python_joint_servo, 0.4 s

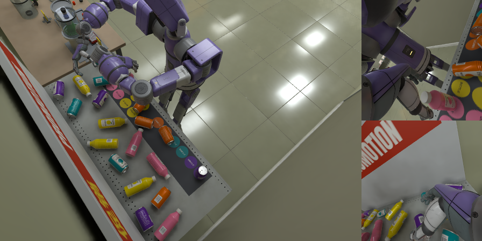R joints 21 81 -19 109 118 -36 35, 434 -255 197, 0 87 -49, 97 -12 -22, 78, tips 15 0 124, 21 93 126, 4 93 126, -12 93 122. L joints 96 -3 -86 84 125 -100 -121, 258 -125 186, -12 -24 -96, 89 -46 0, 75, tips 15 -2 125, 21 -92 126, 4 -92 125, -13 -93 122. Torso joints 529. Base. Camera 569 631 1214, -32 -29 -90, -78 63 7
right.servo_j([0.368, 1.412, -0.336, 1.899, 2.054, -0.628, 0.614])
right.gripper.move(0.078)
right.move_thumb(0.015, 0.000, 0.124)
right.move_index(0.021, 0.093, 0.126)
right.move_middle(0.004, 0.093, 0.126)
right.move_ring(-0.012, 0.093, 0.122)
left.servo_j([1.668, -0.059, -1.502, 1.463, 2.175, -1.745, -2.115])
left.gripper.move(0.075)
left.move_thumb(0.015, -0.002, 0.125)
left.move_index(0.021, -0.092, 0.126)
left.move_middle(0.004, -0.092, 0.125)
left.move_ring(-0.013, -0.093, 0.122)
torso.move(0.529)
base.move(0.000, 0.000, 0.000)

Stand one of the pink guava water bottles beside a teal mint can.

right.servo_j([0.366, 1.415, -0.334, 1.901, 2.057, -0.627, 0.612])
right.move_thumb(0.015, 0.001, 0.124)
left.servo_j([1.617, -0.047, -1.586, 1.469, 2.132, -1.628, -2.102])
left.gripper.move(0.069)
left.move_thumb(0.015, -0.007, 0.125)
left.move_index(0.021, -0.087, 0.126)
left.move_middle(0.004, -0.087, 0.125)
left.move_ring(-0.013, -0.088, 0.122)
